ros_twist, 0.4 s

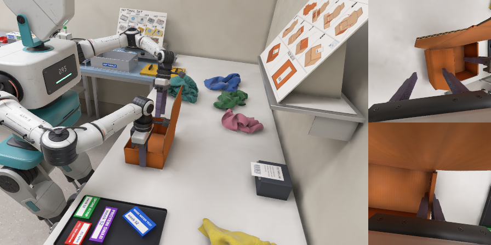R 484 -79 19, 0 0 -100, -1 -100 0, 9. L 487 174 105, 0 -31 -95, 0 -95 31, 84. Base. Camera 717 -814 695, -10 84 -53, 98 16 8

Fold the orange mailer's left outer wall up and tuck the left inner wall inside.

right_twist: {linear: {x: 0.000, y: 0.000, z: 0.000}, angular: {x: 0.00, y: 0.00, z: 0.00}}
right_gripper: {position: 0.007}
left_twist: {linear: {x: -0.001, y: -0.071, z: -0.073}, angular: {x: 0.12, y: 0.00, z: 0.00}}
left_gripper: {position: 0.054}
cmd_vel: {linear: {x: 0.000, y: 0.000}, angular: {z: 0.000}}
